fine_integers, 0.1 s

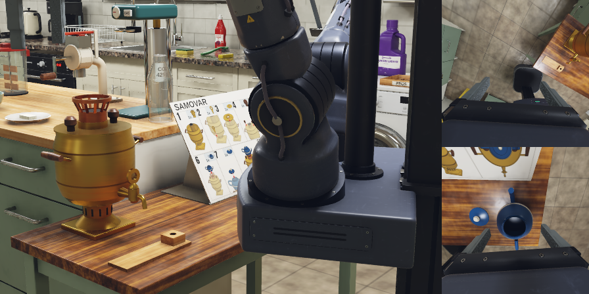R 131 -750 821, 0 0 -100, -31 -95 0, 110. L 461 242 1214, 0 0 -100, 0 -100 0, 110. Base. Camera -104 1183 1289, 26 -94 -23, -96 -27 0
13060,-74956,82109,31000,-4951,-17,11000,46063,24213,121438,-31410,0,31,11000,0,0,0

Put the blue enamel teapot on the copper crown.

13083,-75083,82112,31030,-4817,-16,11000,46047,24201,121453,-31417,1,14,11000,0,-1,1
